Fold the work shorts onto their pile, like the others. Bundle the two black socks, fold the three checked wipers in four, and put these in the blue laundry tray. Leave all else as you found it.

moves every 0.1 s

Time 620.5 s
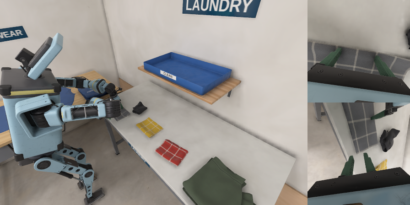C536 R408699479546581537563441551030e440627415 L411712535516598514562501422099e329654549

hold
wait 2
L501504500499502500500
L502503500499504500500
L504503499500506500500
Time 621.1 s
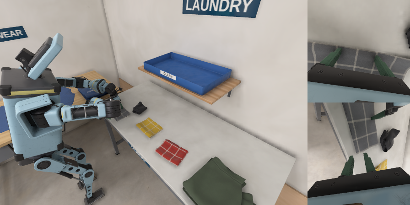C536 R408699479546581537563441551030e440627415 L412712535516598513560501420099e329654549

L506503499500507499500
L507503499500507499500
L507502499500508500500
L507502498499509500500
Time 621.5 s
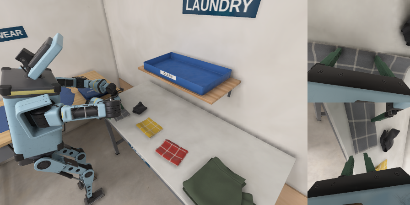C536 R408699479546581537563441551030e440627415 L414712534518598512552501415099e331653548

L508502498499510500500
L508502497500510500500
L508502497500510499500
L508502498500511499500
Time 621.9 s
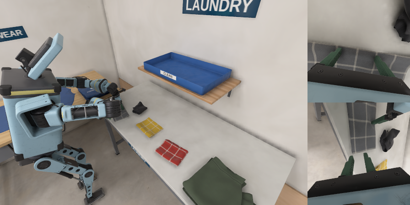C536 R408699479546581537563441551030e440627415 L418712533519598509538501407099e333652547

L508502497500512500500
L508502496499512500500
L507502496499512500500
L506502497500512500500
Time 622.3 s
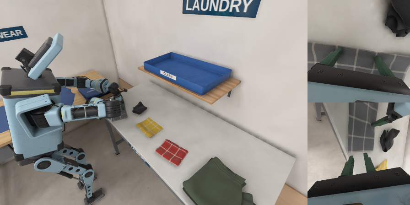C536 R408699479546581537563441551030e440627415 L421712532520598505521500402099e335651545

L506502496500512499500
L505502495499512499500
L504502495499513500500
L504503495500513500500
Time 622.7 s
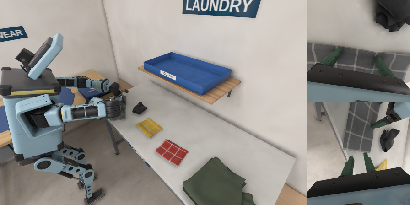C536 R408699479546581537563441551030e440627415 L423712530521598501503500400099e336651544

L504503496500513500500
L503502496499513500500
L502503497499512500500
L501503498500512500500
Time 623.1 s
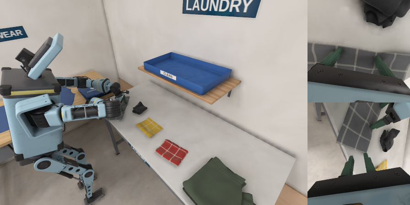C536 R408699479546581537563441551030e440627415 L424712528521598497484500401099e337650543

L501503499500513500500
L500503499499513500500
L500503500499512500500
L500504500500511500500
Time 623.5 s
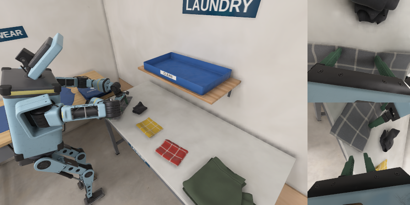C536 R408699479546581537563441551030e440627415 L424712528520598493467500406099e338650543

L500504500500511500500
L499503500500511500500
L499504500500510500500
L500504501500510500500
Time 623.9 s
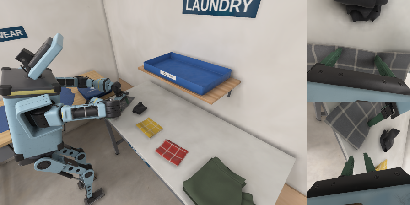C536 R408699479546581537563441551030e440627415 L424712528519598490453501412099e338650543

L500504501500510500500
L499504501500509500500
L499504501500508500500
L499504501500507500500
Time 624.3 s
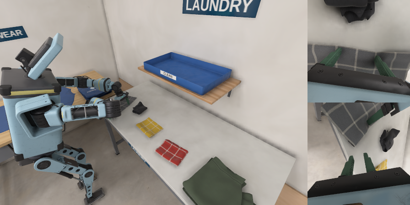C536 R408699479546581537563441551030e440627415 L424712528518598488441500419099e339649542

L500504501500507501500
L500504500500505501500
hold
L499504500500501500500
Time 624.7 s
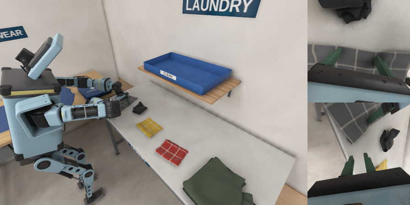C536 R408699479546581537563441551030e440627415 L425712528516598487436500423099e339649542

hold
hold
L499504500500501500500
L499504499500503500500
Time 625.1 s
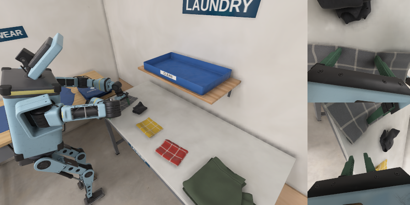C536 R408699479546581537563441551030e440627415 L424712528517598486435501424099e339649542

L499504498500504501500
L498504498500505501500
L498504497500506500500
L498504496500506500500
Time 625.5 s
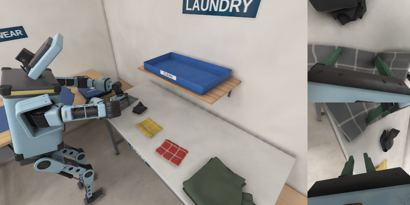C536 R408699479546581537563441551030e440627415 L424712527516598485430501429099e339649542

L498504496500506500500
L498503496500507500500
L498504496500507500500
L499504497500507500500
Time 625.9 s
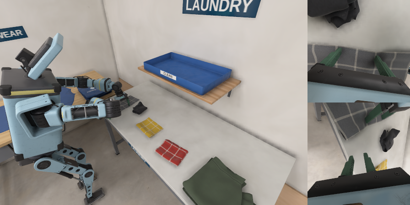C536 R408699479546581537563441551030e440627415 L424712525514598484423500436099e340649541

L499504497500507501500
L499503496500507500500
L498503496500507500500
L498504497500506500500
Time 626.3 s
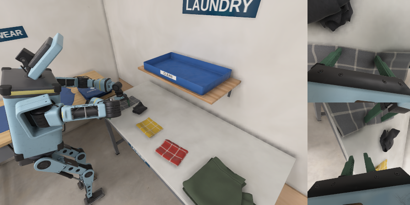C536 R408699479546581537563441551030e440627415 L423712524512598483418500443099e340649541

L498504497500505500500
L498504498500505500500
L499504498
hold
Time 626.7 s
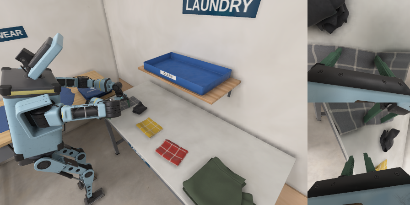C536 R408699479546581537563441551030e440627415 L423712523512598482415500448099e341649540

hold
hold
L497503498
L495504496
L494504496
